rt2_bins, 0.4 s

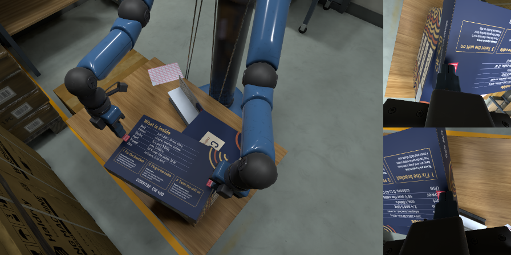R 686 52 1007, -3 24 -97, 11 -96 -24, 0. L 644 399 1007, 4 -33 -94, 11 -94 34, 0. Base. Camera 850 471 1694, -40 -31 -86, -59 80 -1

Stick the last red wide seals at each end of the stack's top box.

0 128 128 114 127 130 128 255 128 128 114 126 129 128 255 128 128 128
